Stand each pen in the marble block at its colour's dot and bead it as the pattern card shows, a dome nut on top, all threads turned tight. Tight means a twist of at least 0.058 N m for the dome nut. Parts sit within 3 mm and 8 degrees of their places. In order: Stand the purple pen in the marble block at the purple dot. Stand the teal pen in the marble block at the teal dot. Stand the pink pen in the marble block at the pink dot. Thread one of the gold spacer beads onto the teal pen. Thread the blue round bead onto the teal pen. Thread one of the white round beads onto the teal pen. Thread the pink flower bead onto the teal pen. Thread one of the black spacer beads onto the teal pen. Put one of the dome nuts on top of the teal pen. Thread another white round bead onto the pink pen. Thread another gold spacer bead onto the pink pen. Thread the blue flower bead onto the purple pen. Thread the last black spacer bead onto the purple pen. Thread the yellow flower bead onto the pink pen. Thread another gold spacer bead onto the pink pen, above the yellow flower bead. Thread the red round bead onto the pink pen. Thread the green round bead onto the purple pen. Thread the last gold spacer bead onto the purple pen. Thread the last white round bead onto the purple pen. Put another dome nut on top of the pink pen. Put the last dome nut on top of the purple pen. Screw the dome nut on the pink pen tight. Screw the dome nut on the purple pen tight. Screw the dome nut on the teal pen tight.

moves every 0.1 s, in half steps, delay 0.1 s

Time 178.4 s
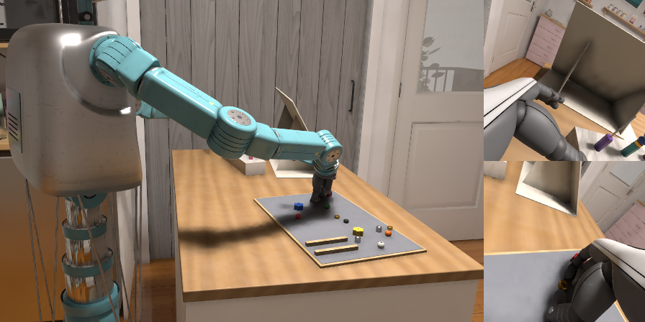C516 R558614557485598508550500586013t518527606i517567608m507544574e496551495 L487591690548537420418488445096t515512623i521394624m504394625e397559662

hold
Rt500505500i501495500
hold
Ri501495500
Ri500495500
Rt500501500i500495500
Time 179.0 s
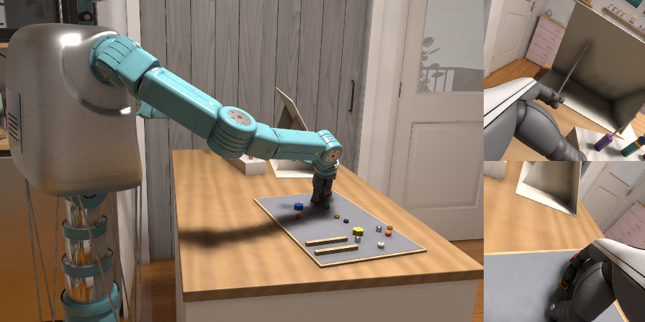C516 R558614557485598508550500586006t518532606i518561608m507544574e496551495 L487591690548537420418488445096t515512623i521394624m504394625e397559662

Rt500502500i500495500
Rt500503500i501495500
Rt500499499i500499499
Rt500501499i500497498m500500499
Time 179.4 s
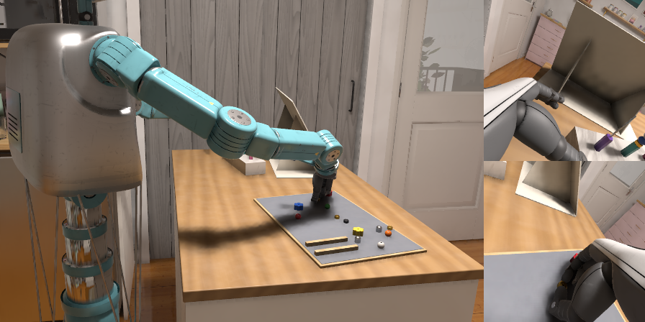C516 R558614557485598508550500586002t518533607i518557609m507544574e496551495 L487591690548537420418488445096t515512623i521394624m504394625e397559662

Rt501503498i501497497m500500497
Rt500503499
Rt500504498i501496498m500500497
Rm500500497
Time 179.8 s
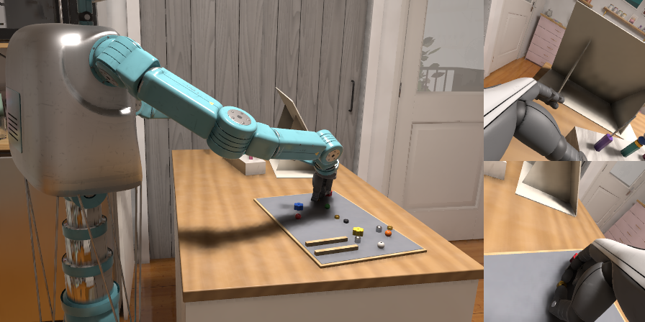C516 R558614557485598508550500586002t518534606i519557608m507544572e496551495 L487591690548537420418488445096t515512623i521394624m504394625e398559662

Rm500500497
Rt500503499m500500497
R500496500
R500488500m500500497
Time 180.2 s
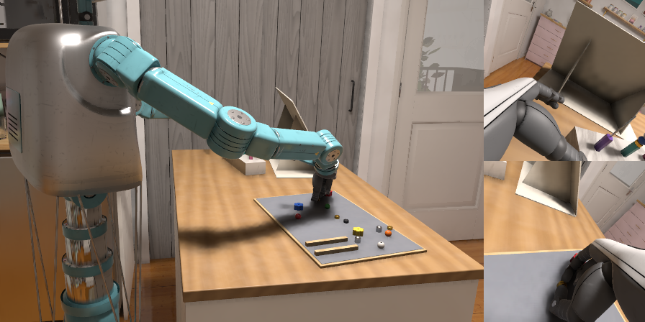C516 R558614557485598508550500586002t518534606i519558608m507544568e496551495 L487591690548537420418488445096t515512623i521394624m504394625e397559662

R500470500
R500448503
R498428504500502500500t500502499m500501498
R498408504500504500500t500501499i500497499m500500499
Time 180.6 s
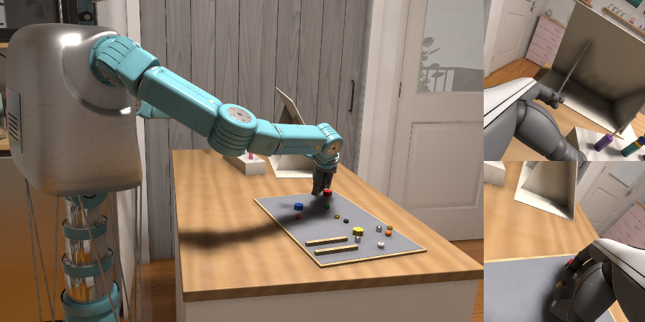C516 R558605558485598508550500586002t518534606i519557608m507544566e497547491 L487591690548537420418488445096t515512623i521394624m504394625e397559662

R497396505500506500500m500500501
R495392507500506500500
R495392507500506500500t500502498
R495392507500506500500i501496498e510456491
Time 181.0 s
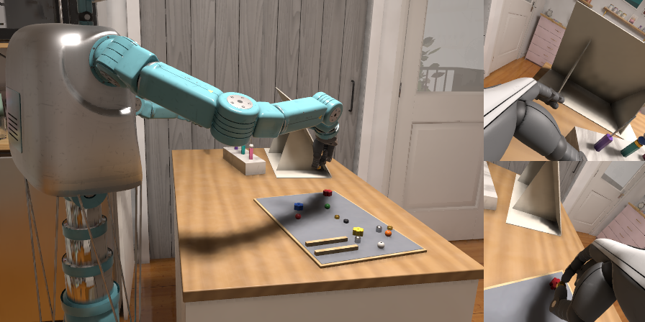C516 R558584559486599509554500584002t518534606i518557608m507544566e499539487 L487591690548537420418488445096t515512623i521394624m504394625e398559662

R495392507501506501500t500503498m500500499
R495394507501504501500t500502499
R497394505500504500500
R497392505500506500500t500501499i500497498
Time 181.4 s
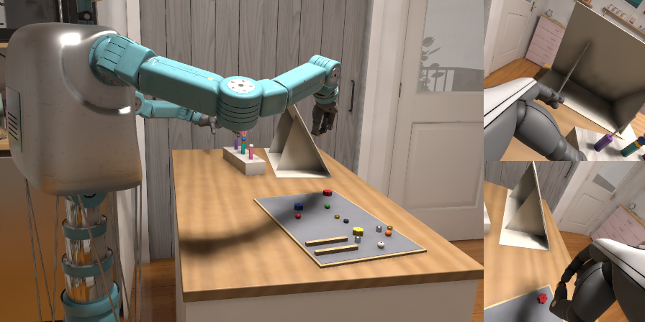C516 R557561560486599510557500582002t518534606i519557608m507544565e501531487 L487591690548537420418488445096t515512623i521394624m504394625e398558662

R492394512500508500500m500500502
R484400525500508500500
R473422545500510500500
R459454568499516501500
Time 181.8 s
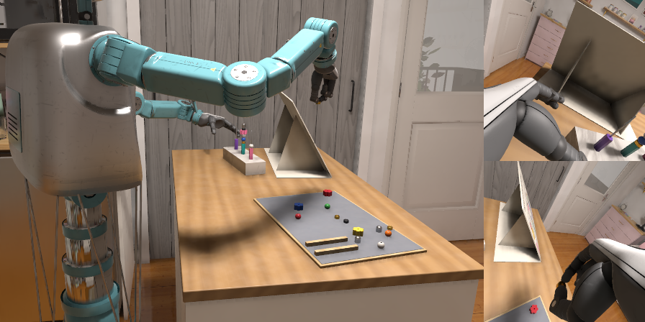C516 R554539564487599511562500578002t518534606i518557608m507544567e505524493 L487591690548537420418488445096t515512623i521394624m504394625e398558662

R448480586500520500500
R443494593500520500500e512498543
R443500593501518501500t500502499
R442500591501518501500i501496498m500500499
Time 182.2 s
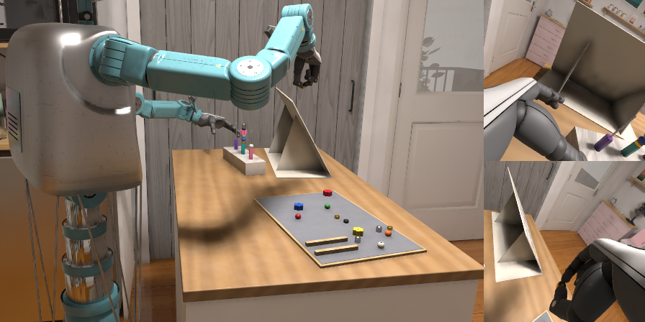C516 R543535582488599512572500569002t518534606i518557608m507544567e507523503 L487591690548537420418488445096t515512623i521394624m504394625e398559662

R442500591500520500500m500500498
R443500593501520499500t500503498i501495498
R442500594501518499500m500501498
R443500593500518500500t500504498i501494498m500501498
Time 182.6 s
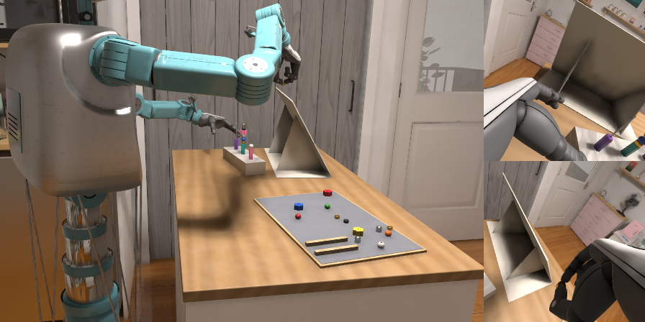C516 R531535601490599514582500558002t518534606i519557608m507544565e508523520 L487591690548537420418488445096t515512623i521394624m504394625e398559662

R443504590500520500500
R443512590500522500500e483490590
R451532578500518500500e481500575
R464564556500514500500e483526547
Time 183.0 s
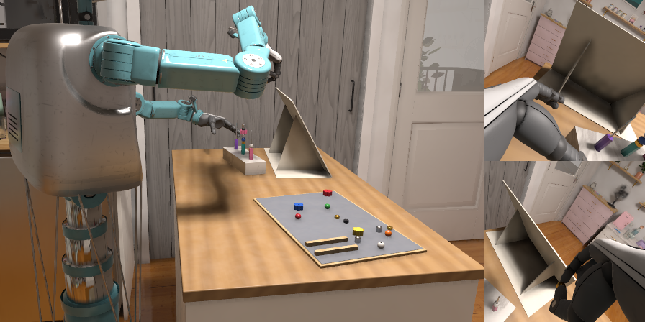C516 R518536621492599515589500545002t518534607i519557609m507545563e505522538 L487591690548537420418488445096t515512623i521394624m504394625e398558662

R478592535501510499500e487546522
R489604521501508499500
R492606512500506500500t500503498i500496497
R492608509500506500500t500502499i500497498m500499502
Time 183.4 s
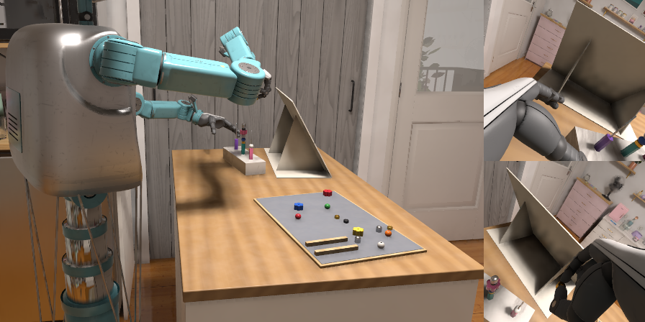C516 R514556628494599515592500538002t518534607i519557609m507545563e502533541 L488591690548537420418488445096t515512623i521394624m504394625e398559662

R492598509500506500500m500499503
R494582508501504501500
R497554505m500500502
R499524501501502499500
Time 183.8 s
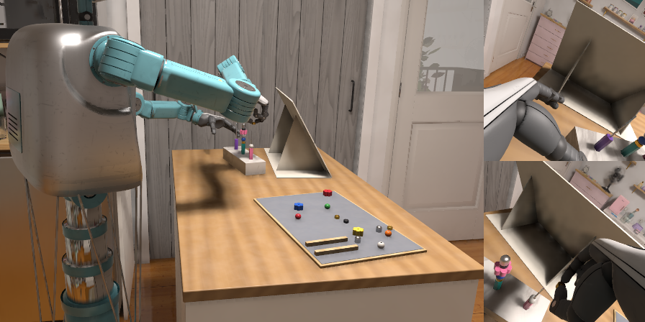C516 R513575630494599516594501535002t518534607i518557609m507544566e499542541 L487591690548537420418488445096t515512623i521394624m504394625e397559662

hold
hold
hold
R498502507499500501500
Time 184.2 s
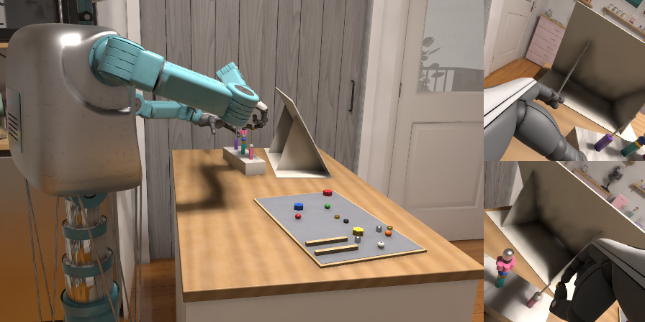C516 R513576630495598516594500534002t518534607i518557609m507544567e499542541 L487591690548537420418488445096t515512623i521394624m504394625e397559662

R495502515e498492515
R495502518
R495502515
R495502510
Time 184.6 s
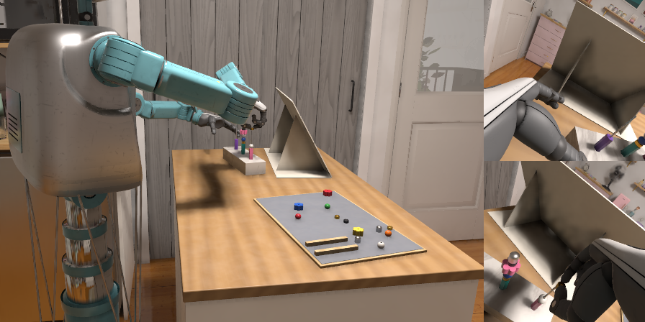C516 R511577633494599516594500534002t518534607i518557609m507544567e498541544 L487591690548537420418488445096t515512623i521394624m504394625e397559662

R498504504
R500506500
R500508500
R500508500
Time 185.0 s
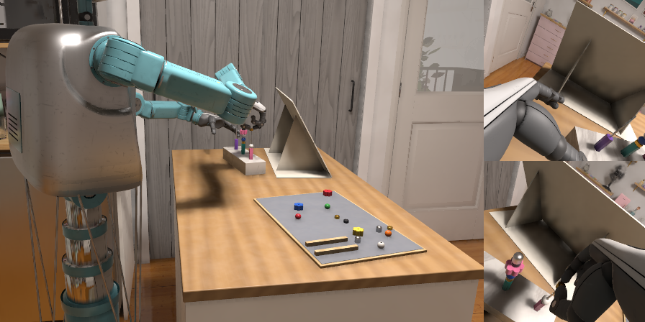C516 R511578633494599516594500534002t518534607i518557609m507544567e498542544 L487591690548537420418488445096t515512623i521394624m504394625e397559662

R500506500
hold
hold
hold
R500516500
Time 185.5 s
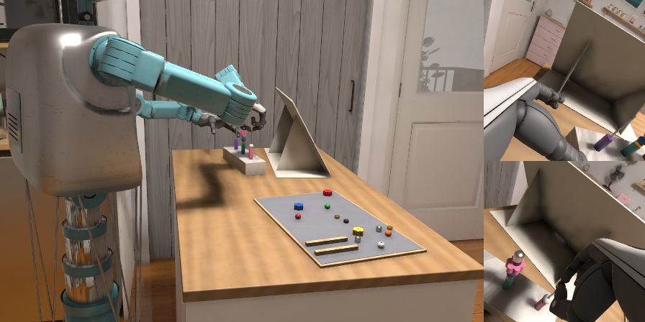C516 R511579633494599516594500534002t518534607i518557609m507544567e497542544 L487591690548537420418488445096t515512623i521394624m504394625e397559662

R500530500
R500538500
R500538500
R500534500
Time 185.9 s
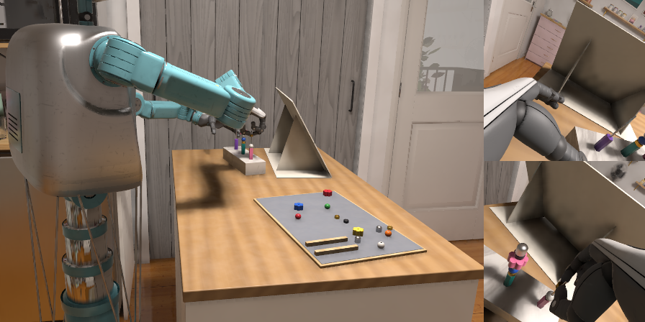C516 R511585633494599516594500534002t518534607i518557609m507544567e496545544 L487591690548537420418488445096t515512623i521394624m504394625e397559662

R500528500
R500516500
hold
R500502500
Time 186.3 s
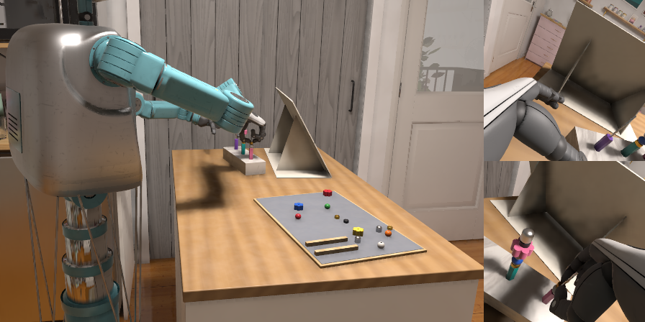C516 R511590633494599516594500534002t518534607i518557609m507544567e495547544 L487591690548537420418488445096t515512623i521394624m504394625e397559662

hold
hold
hold
Rt500501500i500498499
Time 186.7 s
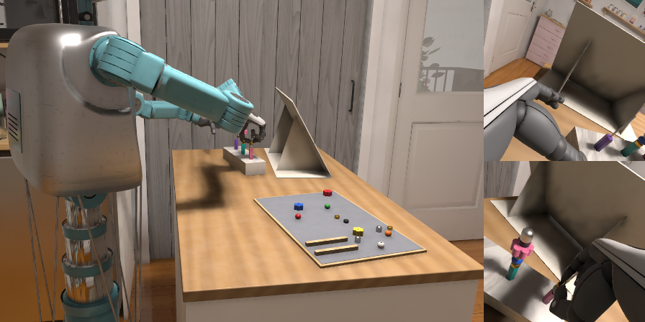C516 R511590633494599516594500534002t518533607i518557609m507544567e495547544 L487591690548537420418488445096t515512623i521394624m504394625e397559662

Rt500501500i500499500
Rt500499500i500501500
Rt500498500i500502500
Rt500497500i500503500
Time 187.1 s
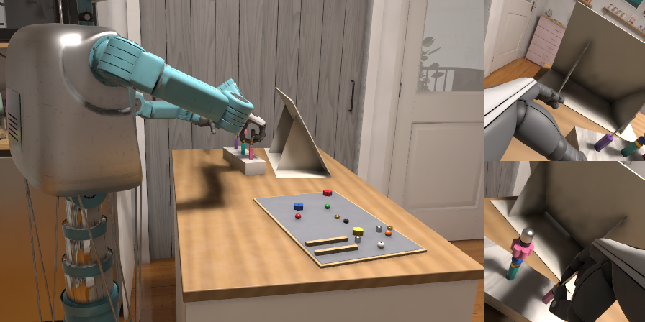C516 R511590633494599516594500534003t518533607i518557609m507544567e495547544 L487591690548537420418488445096t515512623i521394624m504394625e397559662

Rt500496500i499504500
Rt500492501i499510499m500500503
Rt499490501i498512499m500499505
Rt499493500m500499505
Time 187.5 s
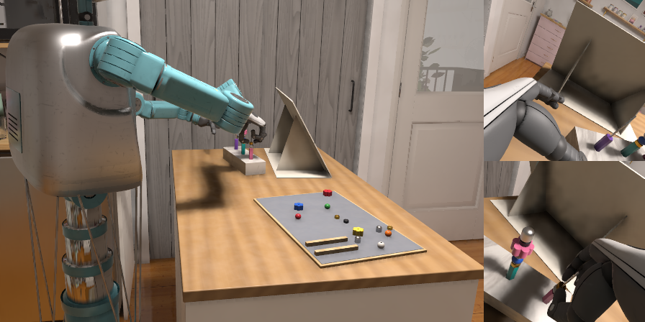C516 R511590633494599516594500534013t518527607i518564608m507544568e495547544 L487591690548537420418488445096t515512623i521394624m504394625e397559662

Rt499498499m499500504
hold
Rm500500502
R500484500m500500501
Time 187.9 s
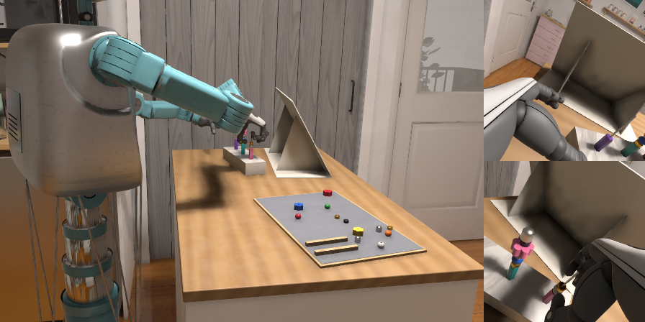C516 R511590633494599516594500534020t517522607i517572608m506544573e495547544 L487591690548537420418488445096t515512623i521394624m504394625e397559662

R500460500
R500438500e512468505
R500430500e514462507
R502428496e512464505
